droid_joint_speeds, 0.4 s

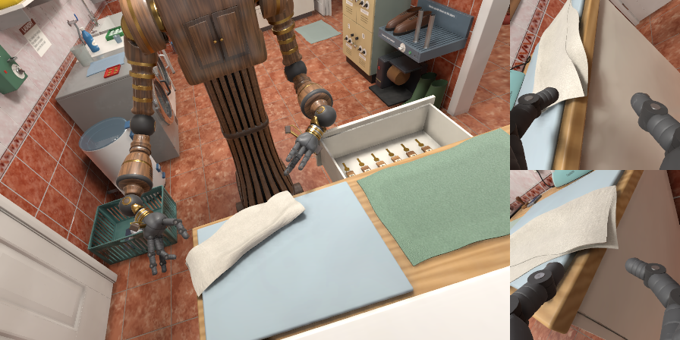R joints 10 26 67 106 -47 28, 660 -322 206, 76 60 -25, 44 -76 -48, 58, tips 0 -39 145, 23 102 129, 0 37 147, -23 103 129. L joints -8 7 101 71 -60 -41, 514 91 218, 50 -79 -35, -62 -5 -79, 69, tips 0 44 145, 23 -103 129, 0 -43 147, -23 -103 129. Torso joints 825. Camera 1169 -10 934, -70 -1 -71, 22 95 -23

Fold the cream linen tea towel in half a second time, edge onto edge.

[0.01, -0.18, -0.20, 0.46, 0.07, 1.15, 0.53, 0.000, 0.000, 0.000, 0.000, 0.000, 0.000, 0.000, 0.000, 0.000, 0.000, 0.000, 0.000, 0.00, 0.00, 0.00, 0.00, 0.00, 0.00, 0.44, 0.000, 0.000, 0.000, 0.000, 0.000, 0.000, 0.000, 0.000, 0.000, 0.000, 0.000, 0.000, 0.000]
